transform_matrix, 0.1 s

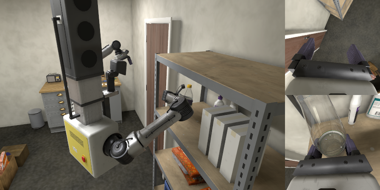R 685 -215 93, 80 -51 -31, -53 -85 0, 62. L 510 277 308, 21 -36 -91, -94 20 -29, 94. Base. Camera -424 -834 631, 66 65 -37, 70 -71 -1
right matrix: 0.261 -0.534 0.804 0.685 -0.161 -0.845 -0.509 -0.215 0.952 0.003 -0.307 0.093; gripper: 0.062
left matrix: -0.284 -0.937 0.205 0.510 -0.912 0.198 -0.359 0.277 0.295 -0.289 -0.911 0.308; gripper: 0.094
base: 0.000 0.000 0.000

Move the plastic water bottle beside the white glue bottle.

right matrix: 0.260 -0.534 0.804 0.685 -0.161 -0.845 -0.509 -0.215 0.952 0.003 -0.306 0.093; gripper: 0.058
left matrix: -0.283 -0.937 0.205 0.509 -0.912 0.197 -0.359 0.277 0.296 -0.289 -0.911 0.308
